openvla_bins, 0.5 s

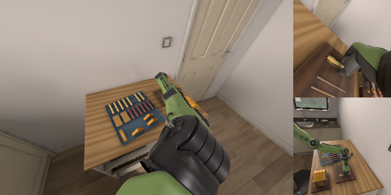R 219 -43 911, 12 78 61, 93 -31 22, 13, tips 14 25 124, 15 64 125, 7 44 68, -10 41 60. Base. Head -52 46. Camera 659, 0 -69 -72

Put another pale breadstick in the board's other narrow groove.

128 112 112 125 132 127 33 129 130 128 128 130 128 127 128 132 128 127 131 128 128 128 128 128
